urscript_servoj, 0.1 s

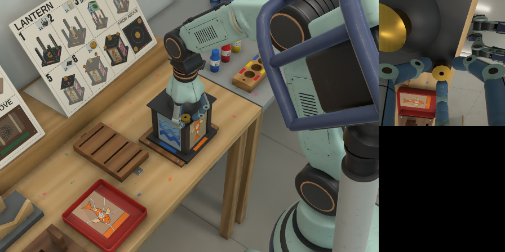R joints 24 6 118 5 48 -170, 349 -156 172, 0 0 -100, -80 59 0, 33, tips 0 -25 146, 21 12 147, -21 13 146. Torso joints 235. Base. Camera 59 656 1099, 22 -63 -74, -94 -33 0
servoj([0.4141, 0.1092, 2.0532, 0.0860, 0.8290, -2.9717])
rq_move(195)
set_thumb([0.000, -0.025, 0.146])
set_index([0.021, 0.012, 0.147])
set_middle([-0.021, 0.013, 0.146])
set_torso([0.235])
set_base([0.000, 0.000, 0.0000])

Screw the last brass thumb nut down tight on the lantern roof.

servoj([0.4141, 0.1091, 2.0533, 0.0861, 0.8290, -2.9630])
rq_move(209)
set_thumb([0.000, -0.022, 0.146])
set_index([0.018, 0.010, 0.146])
set_middle([-0.019, 0.011, 0.146])
